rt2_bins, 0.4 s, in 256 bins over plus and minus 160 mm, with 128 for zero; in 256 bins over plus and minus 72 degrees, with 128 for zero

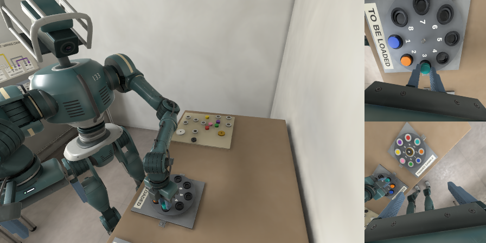R 476 -271 1165, 0 0 -100, -18 -98 0, 110. L 519 -17 924, 0 0 -100, 99 12 0, 24. Base. Camera 866 -233 1542, -58 59 -56, 75 66 -9

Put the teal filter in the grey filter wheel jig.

0 128 128 128 128 128 128 0 128 128 121 128 128 128 214 128 128 128
